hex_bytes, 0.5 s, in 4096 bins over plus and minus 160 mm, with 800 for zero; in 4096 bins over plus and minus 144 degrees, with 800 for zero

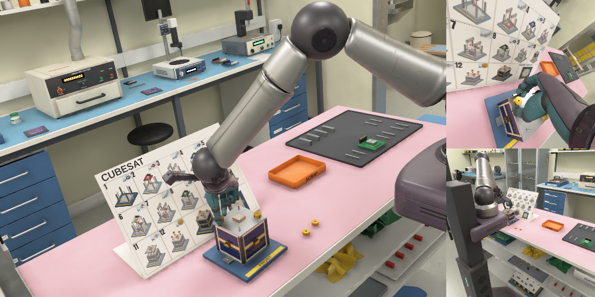R -92 597 910, -1 100 0, 7 0 100, 27, tips 15 25 124, 23 68 125, 6 68 125, -10 40 66, -21 39 60. Base. Camera 1585, -6 41 91, 99 14 0

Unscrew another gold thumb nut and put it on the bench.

8158008057FE7FAB67B56800800800800800800800800800800800800800800800800800800
